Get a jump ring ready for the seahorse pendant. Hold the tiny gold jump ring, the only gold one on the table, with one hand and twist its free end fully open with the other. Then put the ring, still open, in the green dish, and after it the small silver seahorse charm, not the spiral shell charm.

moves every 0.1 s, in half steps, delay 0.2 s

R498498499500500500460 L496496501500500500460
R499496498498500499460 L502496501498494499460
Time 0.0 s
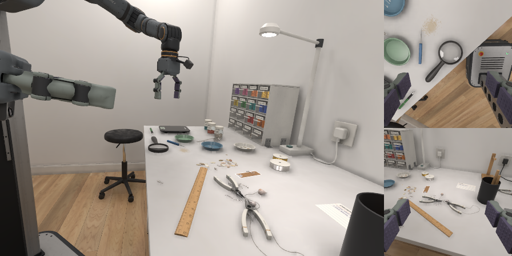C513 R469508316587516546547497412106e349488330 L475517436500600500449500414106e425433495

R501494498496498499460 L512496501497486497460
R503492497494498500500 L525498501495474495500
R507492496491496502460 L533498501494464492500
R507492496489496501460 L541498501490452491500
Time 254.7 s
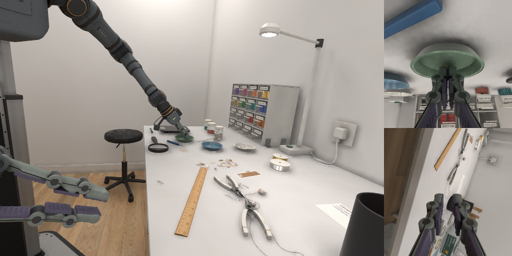C513 R467541302575544549528411537014e356505318 L494564477560576525461500592000e407469497

hold
hold
hold
R497500497
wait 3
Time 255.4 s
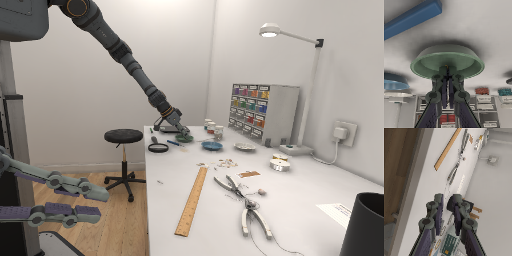C513 R467541302575544549528411537014e356505318 L494564477560576525461500592000e407469497

L496496499500500500512
hold
hold
hold
R498498499
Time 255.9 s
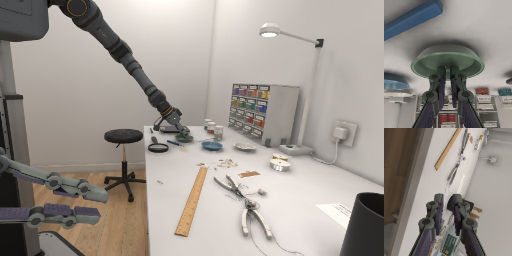C513 R467541302575544549528411537014e356505317 L494564477560576525461500592012e407469497

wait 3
L498494499
L499490498
L499484496
L496478493
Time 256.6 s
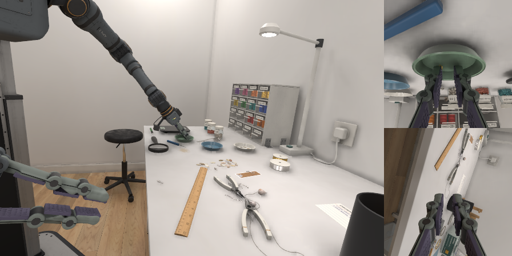C513 R467541302575544549528411537014e356505317 L494563477560576525461500592018e407469497

L492470492
L488466490
L486468490
L486474490
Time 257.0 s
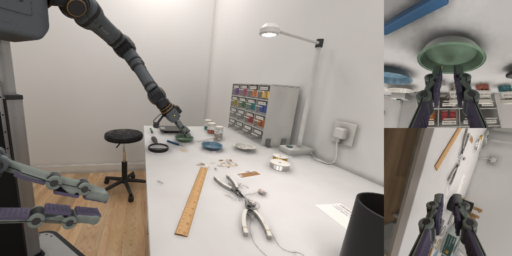C513 R467541302575544549528411537014e356505317 L494560476560576525461501592018e411463499

L488484490
hold
hold
hold
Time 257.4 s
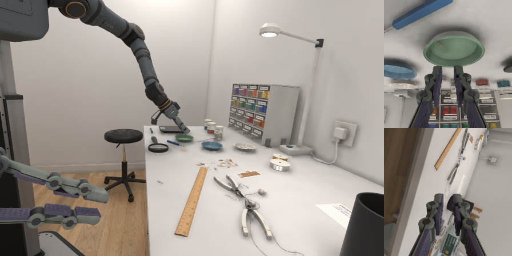C513 R467541302575544549528411537014e356505317 L492556474560576525461500592018e421450498

hold
hold
hold
hold
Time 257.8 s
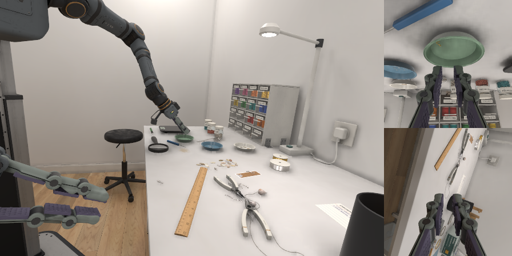C513 R467541302575544549528411537014e356505317 L491556474560576525461500592018e422450498

L496492484496494499512
L493490467490488499500
L489488443481478501500
L489486428473470501500
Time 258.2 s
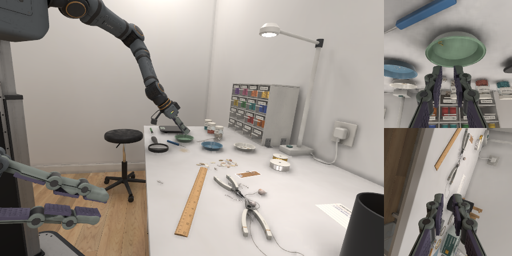C513 R467541302575544549528411537014e356505317 L491556472559577525459502591018e421451498

L489486414466462503500
L487486405462454502500
L486488401460448503500
L486492401459444505500
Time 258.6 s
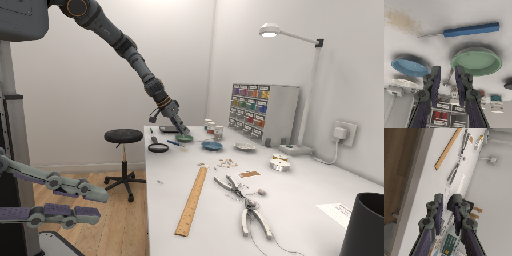C513 R467541302575544549528411537014e356505317 L490554459553582523441516579027e413463498

L487494405461444506500
L486496409463442506500
L487496413465440507500
L487498413467438507500
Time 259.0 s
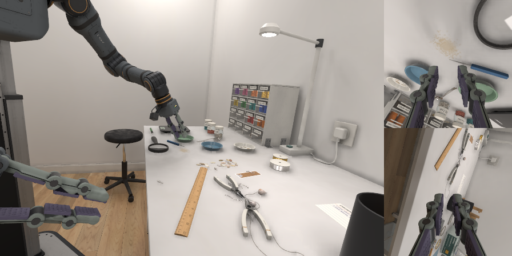C513 R467541302575544549528411537014e356505317 L488553443544588519420529552030e405485487

L489498414468438510500
L488500416472438511500
L488500416474436511500
L486500415476436512500
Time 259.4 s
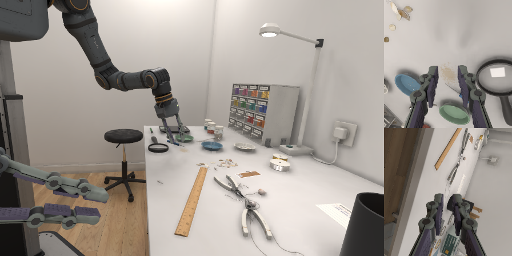C513 R467541302575544549528411537014e356505317 L486552425531594514405531504030e404501469

L487498413476436512500
L487500411478436513500
L486500409482434514500
L486502407484434514500
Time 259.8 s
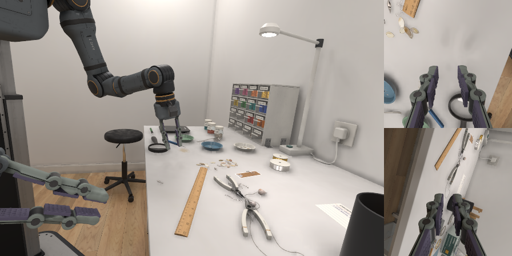C513 R467541302575544549528411537014e356505318 L484553409519598509410521461030e405508450

L486504407486438515500
L488506407488442513500
L487510411490450512500
L488514418493456510500
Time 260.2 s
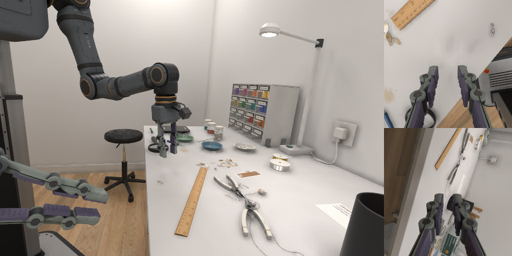C513 R467541301575544549528411537014e356505318 L482554391507600504433508426030e408510432

L488518430495468509500
L491520443496478505500
L493520459
L496514470
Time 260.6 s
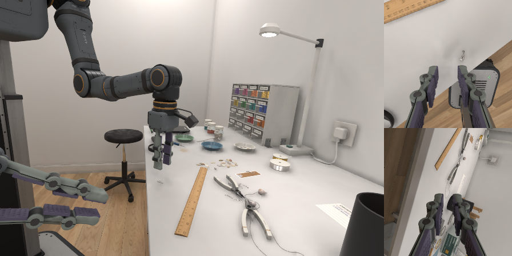C513 R467541301575544549528411537014e356505318 L480557377499600502454501411030e410508418

L497508482498500499500
L498502493
hold
hold
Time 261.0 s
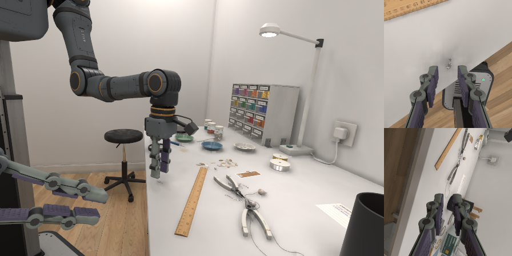C513 R467541301575544549528411537014e356505318 L479560371499600501457500410030e410506414

hold
hold
L499498502
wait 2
L499504502500500500489
L500512500
L500518500500502500500
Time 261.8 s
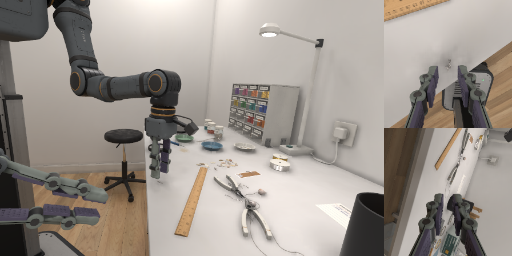C513 R467541301575544549528411537014e356505318 L479560371499600500457500410030e411506414

L500520500
L499516502
L498514501
L498510501
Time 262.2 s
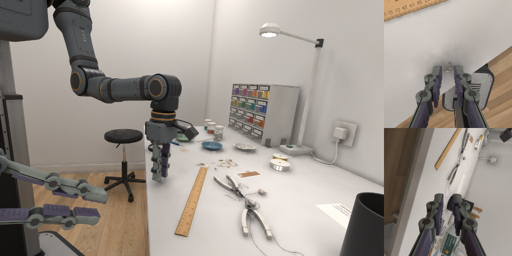C513 R467541301575544549528411537014e356505318 L480563371498600501456500410019e411506414

L498508501
L498506501
L498510501
L498512501
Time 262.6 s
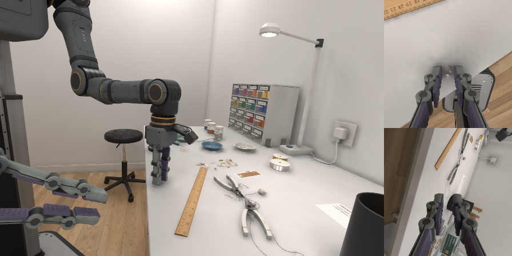C513 R467541301575544549528411537014e356505318 L480565371499600500456500410019e411506414

L498514501
L499516502
hold
hold
